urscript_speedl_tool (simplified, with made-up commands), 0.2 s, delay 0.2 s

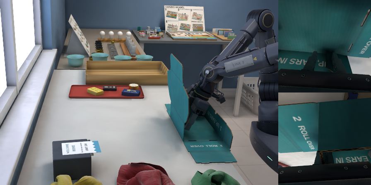R 212 571 1412, -57 82 -8, 14 0 -99, 2. L 207 558 1255, -37 93 -5, 14 0 -99, 40. Base. Camera 596, 1 33 94, 100 -4 0

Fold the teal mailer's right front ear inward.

right: speedl(in_tool([0.000, 0.000, 0.000, 0.00, 0.00, 0.00]), a=5)
right: rq_move(255)
left: speedl(in_tool([0.048, 0.106, -0.045, -0.01, 0.18, 0.00]), a=5)
left: rq_move(184)
set_base([0.000, 0.000, 0.00])
